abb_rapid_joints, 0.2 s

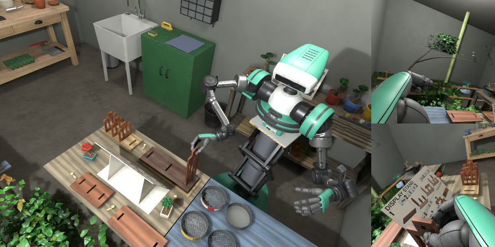R joints 92 37 -103 111 -157 94 -9, 575 -123 1125, 79 23 -57, 30 -95 4, 4, tips 17 39 125, 22 59 123, 4 58 126, -12 69 122, -28 71 109. L joints 10 30 39 115 78 -72 24, 468 374 1247, 47 -75 -46, -87 -33 -36, 96, tips 15 12 123, 21 -106 124, 4 -106 125, -13 -107 122, -28 -104 102. Torso joints 370. Base. Camera 1205 404 2112, -51 -51 -69, -76 64 9
T_ROB_R: MoveAbsJ [91.9,36.6,-102.8,110.8,-156.5,94.1,-9.2], vmax, fine, tool0;
T_ROB_R: g_MoveTo 4.1;
T_ROB_R: Set_thumb [16.7,39.4,124.7];
T_ROB_R: Set_index [21.8,59.0,123.4];
T_ROB_R: Set_middle [4.4,58.0,125.9];
T_ROB_R: Set_ring [-12.4,69.3,121.8];
T_ROB_R: Set_little [-27.6,71.5,109.4];
T_ROB_L: MoveAbsJ [10.4,30.2,38.5,114.9,77.8,-71.6,23.8], vmax, fine, tool0;
T_ROB_L: g_MoveTo 96.0;
T_ROB_L: Set_thumb [15.0,12.0,123.1];
T_ROB_L: Set_index [21.1,-105.7,124.2];
T_ROB_L: Set_middle [4.0,-106.2,125.3];
T_ROB_L: Set_ring [-12.6,-106.9,121.5];
T_ROB_L: Set_little [-28.1,-104.4,102.2];
Set_torso [370.2];
Set_base [0.0,0.0,0.0];

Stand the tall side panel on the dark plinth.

T_ROB_R: MoveAbsJ [91.9,36.4,-103.5,110.8,-157.2,94.2,-8.6], vmax, fine, tool0;
T_ROB_R: g_MoveTo 0.0;
T_ROB_R: Set_thumb [17.3,64.8,113.7];
T_ROB_R: Set_index [20.7,46.6,118.3];
T_ROB_R: Set_middle [4.8,47.0,120.8];
T_ROB_R: Set_little [-27.5,71.8,109.4];
T_ROB_L: MoveAbsJ [10.2,30.1,38.6,114.9,77.8,-71.5,23.6], vmax, fine, tool0;
Set_torso [371.5];
Set_base [0.0,0.1,0.0];
